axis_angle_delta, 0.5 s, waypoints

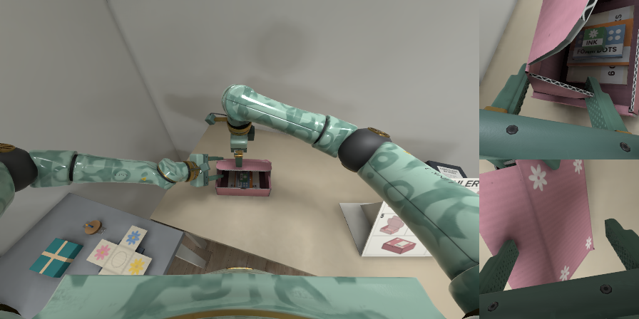R 491 4 216, 14 0 -99, 99 -2 14, 99. L 486 82 121, 51 -65 -56, -74 0 -68, 59. Base. Head 0 52. Camera 119 0 637, 62 0 -79, 1 -100 0

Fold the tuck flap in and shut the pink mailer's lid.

right position: -0.9 -0.1 -5.1; rotation: 0.00 1.00 0.00 4.7; gripper: 8.4
left position: 0.1 0.0 0.1; rotation: 0.29 0.85 -0.43 0.3; gripper: 5.6
base: 0.0 0.0 0.0
head: 0.4 0.0
